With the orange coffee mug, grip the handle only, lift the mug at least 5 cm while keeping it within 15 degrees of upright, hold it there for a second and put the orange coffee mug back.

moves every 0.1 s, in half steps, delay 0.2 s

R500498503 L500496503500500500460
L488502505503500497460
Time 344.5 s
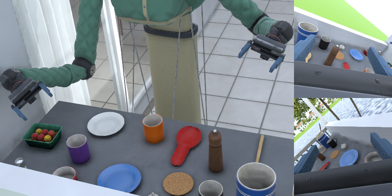C535 R381722565560507421425539447110e395773712 L574709582440507421421478558110e612753743

L470512504511498491460
L449522503519498485460
R498496504 L427532503525496480472e552466472
L415542500529496476500e538486448
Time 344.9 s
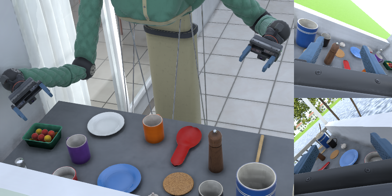C535 R381723565560507421425539447110e395773712 L570711582441514421420478556067e614751743

L407546496531496475500
L404546491529496476500
L402546487528496477500
L402544487526498478500
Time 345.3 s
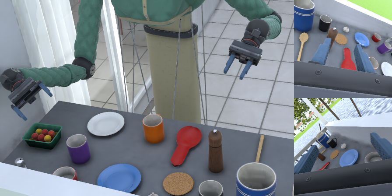C535 R381722565560507421425539447110e395773712 L552720582447539425415481550050e622747734

L397542488525498480500
L397542494523498481500
L396540503522498482500
L396538513520498484500e462528391
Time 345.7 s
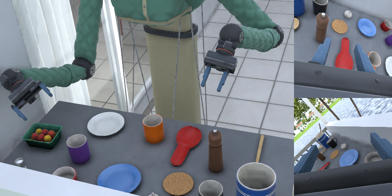C535 R381722565560507421425539447110e395773712 L532730578456559432412486545050e619754712

L397538523520498486500e451530403
L400540536520498486500
L406540546519498485500
L412542557519498485500
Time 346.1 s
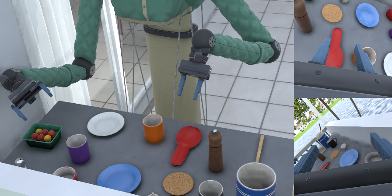C535 R381723565560507421425539447110e395773712 L510739581465572440409489541050e611761691

L418546567520498486500
L428550577520500486500e458518467
L439554586520500486500e504486442
L462558586519498485500e540462429
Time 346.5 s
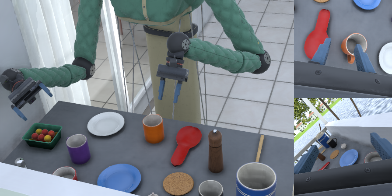C535 R381722565560507421425539447110e395773712 L493749593474583450408494538050e598767681

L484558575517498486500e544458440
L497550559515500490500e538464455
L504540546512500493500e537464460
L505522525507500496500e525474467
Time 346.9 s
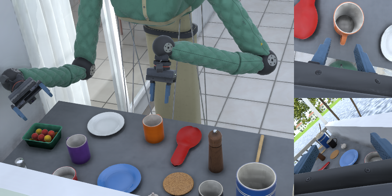C535 R381722565560507421425539447110e395773712 L486761609484590460407499537050e603762670

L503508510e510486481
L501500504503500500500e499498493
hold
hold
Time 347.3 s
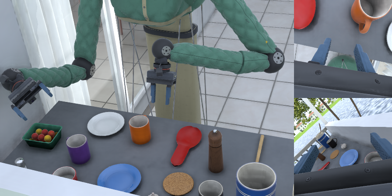C535 R381722565560507421425539447110e395773712 L487765613486592464407500536050e609757665

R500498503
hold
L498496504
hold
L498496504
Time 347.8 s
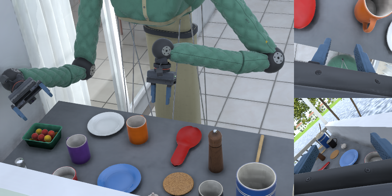C535 R381722565560507421425539447110e395773712 L487765613486592465407500536050e609757665

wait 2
L476500502e483496460
L449502501499498498500e465490420
L425514494499494498500e448488393
L419532489500494500500e443484389
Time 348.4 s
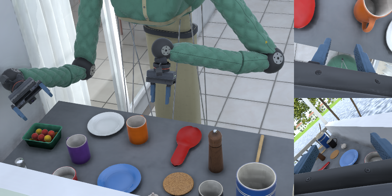C535 R381722565560507421425539447110e395773712 L485765613486592465407500536050e608757662

L432554481500496500500e463472398
L453570474500496500500e479470424
L477568475e490486469
L488560479
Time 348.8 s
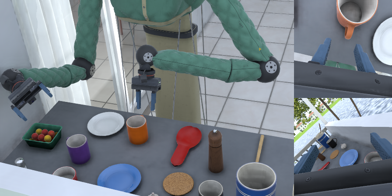C535 R381723565560507421425539447110e395773712 L470772610488592463406501533050e598753641

L494540487
L496526493
hold
L498502501
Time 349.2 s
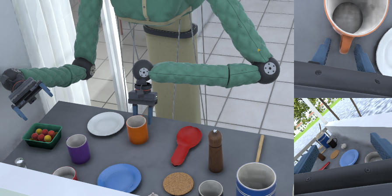C535 R382722565560507421425539447110e395773712 L467784606489592463405501532050e597752638

hold
hold
L500496503500500500460
L500496503500500500460
L500498503500500500460
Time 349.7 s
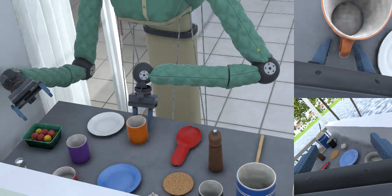C535 R381722565560507421425539447110e395773712 L467786605488592463405501532050e597752638

L498498501500500500471
hold
hold
L500498503
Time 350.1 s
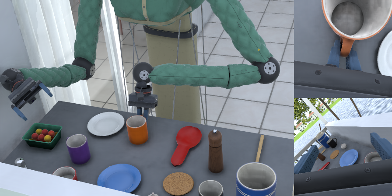C535 R381722565560507421425539447110e395773712 L467786605488592464405500532013e597752638

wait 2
L500488503
L500476503
L498456501
L498440501e493490475
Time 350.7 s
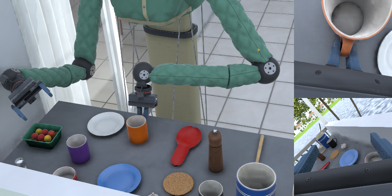C535 R381722565560507421425539447110e395773712 L467785605488593464405500532013e597752638

L498432501e495470450
L500434503e497462443
L498448501e498468453
L500464503e496478467
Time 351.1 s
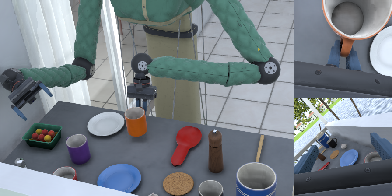C535 R381722565560507421425539447110e395773712 L467774605488592464405501532013e596749633

L500480503e498486478
hold
hold
hold
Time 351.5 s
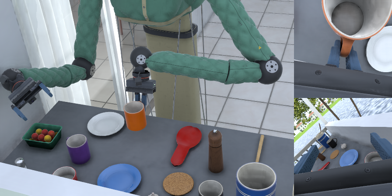C535 R381722565560507421425539447110e395773712 L467768605488593464405501532013e596743626

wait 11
L498508501496500501500
L498524501
L498544501
L500556503
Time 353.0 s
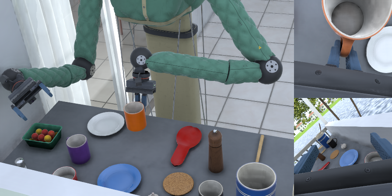C535 R381722565560507421425539447110e395773712 L467770605488592463405501532013e596743626

L500558503
L500550503
L500532503
L498520504
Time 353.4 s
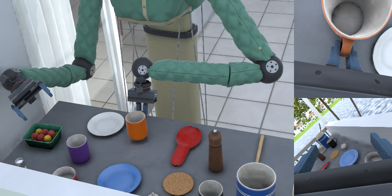C535 R381722565560507421425539447110e395773712 L466781605488592463405501532013e597745629

L498510504
L500504503
L500500503
hold
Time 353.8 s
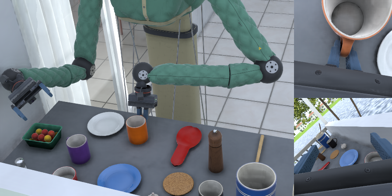C535 R381722565560507421425539447110e395773712 L466786605488592463405501532013e598746631

hold
L500496503498500501500
hold
hold
hold
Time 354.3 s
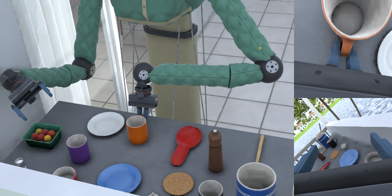C535 R381723565560507421425539447110e395773712 L466786605487592462405500532013e598746631

L498498501500500500537
hold
hold
hold
hold
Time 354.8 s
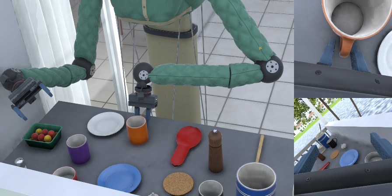C535 R381722565560507421425539447110e395773712 L466786605487592463405500532043e598746631

hold
L501490507
L503476513502500499500
L507454521
L510424531
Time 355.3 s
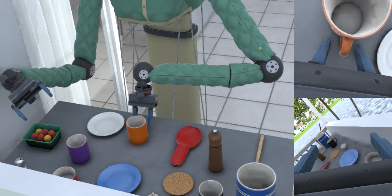C535 R381722565560507421425539447110e395773712 L467785605487592463405500532050e598746631

L512404540
L511396542e491466451
L509402539e488442422
L503414526499500498500e482430409
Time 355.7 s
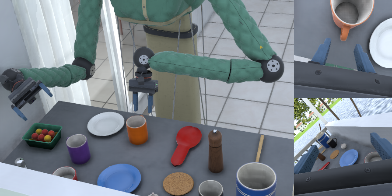C535 R381722565560507421425539447110e395773712 L469770612487592463405500532050e599745630

L497438515e480442426
L498468507e487468459
Le493488485
hold
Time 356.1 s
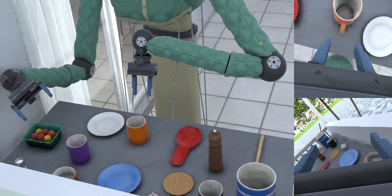C535 R381723565560507421425539447110e395773712 L469755616488592462405500532050e596733615

hold
hold
hold
hold
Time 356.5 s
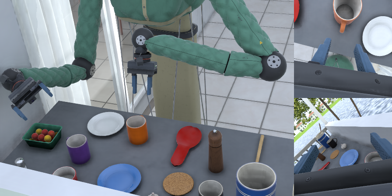C535 R381722565560507421425539447110e395773712 L469754616488592463405501532050e596731613

hold
hold
hold
hold
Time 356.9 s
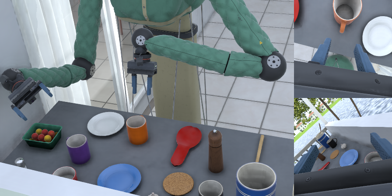C535 R381722565560507421425539447110e395773712 L469754616488592463405501532050e596731613

hold
hold
hold
hold
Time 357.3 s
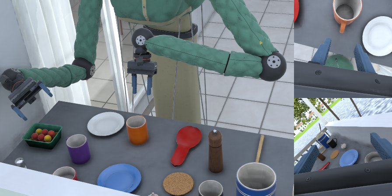C535 R381722565560507421425539447110e395773712 L469754616488592463405501532050e596731613

done
